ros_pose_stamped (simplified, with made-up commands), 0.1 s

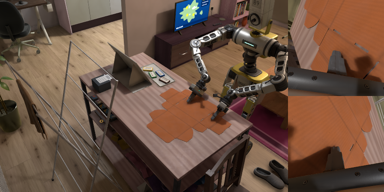R 587 -90 879, 74 -1 -67, 63 -34 70, 0. L 588 139 878, 75 -4 -66, -63 -34 -70, 0. Base. Camera 1688 812 2058, -47 -62 -63, -79 61 -1
right_pose: {position: {x: 0.5875, y: -0.0896, z: 0.8790}, orientation: {x: 0.750, y: 0.523, z: 0.329, w: 0.235}}
right_gripper: {position: 0.0000}
left_pose: {position: {x: 0.5883, y: 0.1386, z: 0.8780}, orientation: {x: -0.741, y: 0.531, z: -0.346, w: 0.221}}
left_gripper: {position: 0.0000}
base: {forward: 0.0000, left: 0.0000, turn_left: 0.000}

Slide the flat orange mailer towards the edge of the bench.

right_pose: {position: {x: 0.5371, y: -0.0833, z: 0.8673}, orientation: {x: 0.756, y: 0.527, z: 0.317, w: 0.223}}
left_pose: {position: {x: 0.5433, y: 0.1470, z: 0.8673}, orientation: {x: -0.748, y: 0.533, z: -0.331, w: 0.215}}
base: {forward: 0.0001, left: -0.0001, turn_left: 0.000}
